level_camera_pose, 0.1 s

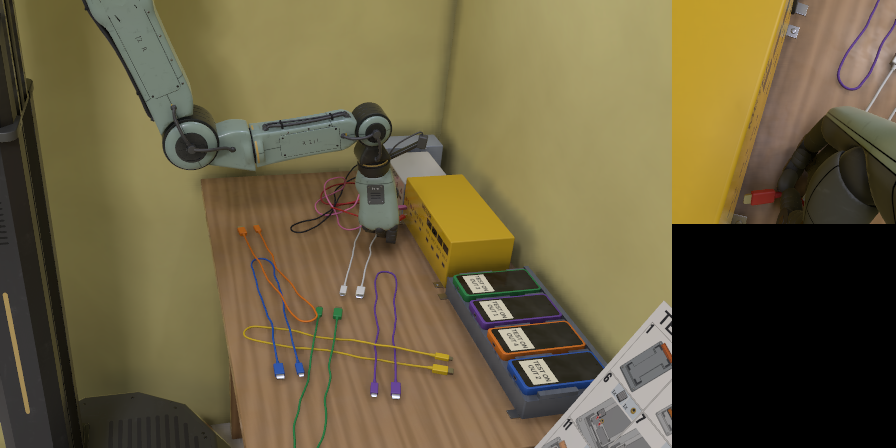R 157 807 1439, 19 74 65, -1 66 -75, 0, tips 16 50 129, 25 62 132, 9 54 76, -13 52 67. Base. Camera 830, 2 49 87, 100 -5 0
R539702610519574565499566425000t500500500i500500500m500500500r500500500 B500500500

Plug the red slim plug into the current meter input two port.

R539701610517577561494562422000t508510494i502490493
